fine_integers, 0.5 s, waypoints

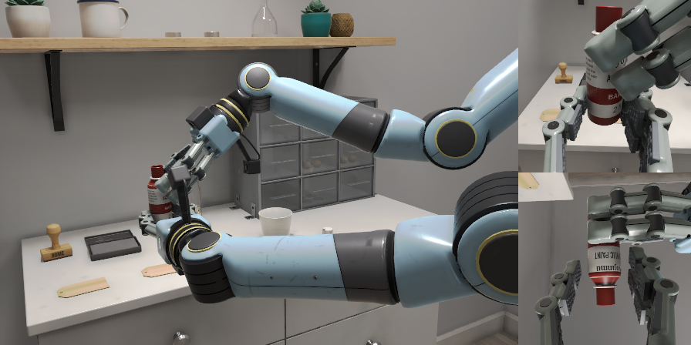R 701 -24 224, 54 55 -63, -71 70 0, 50. L 709 -24 176, 71 -71 0, -71 -71 0, 31. Camera 335 610 413, 30 -93 -23, -95 -30 -3
70106,-2387,22407,-8834,21140,4184,4983,70891,-2426,17625,17598,-7278,17558,3116

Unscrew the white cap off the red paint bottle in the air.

70711,-1742,21699,-8733,21167,4132,4687,70874,-2437,17647,17587,-7282,17558,10
